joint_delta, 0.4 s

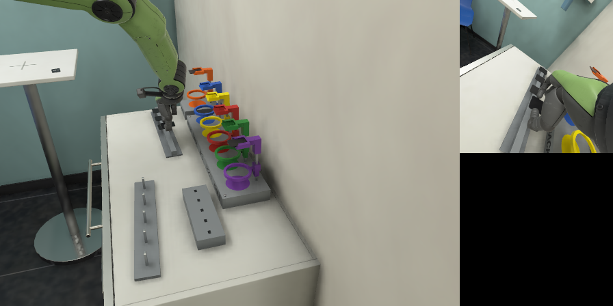R joints -54 81 76 19 75, 295 -572 56, 0 0 -100, 99 14 0, 15, tips 17 25 107, 18 67 108, 6 45 63, -10 42 56. Torso joints 867. Base. Camera -714 -599 602, 83 -13 -54, -16 -99 0

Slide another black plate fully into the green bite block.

R499501501498501485t500504498i501494498r500500500 B500500444
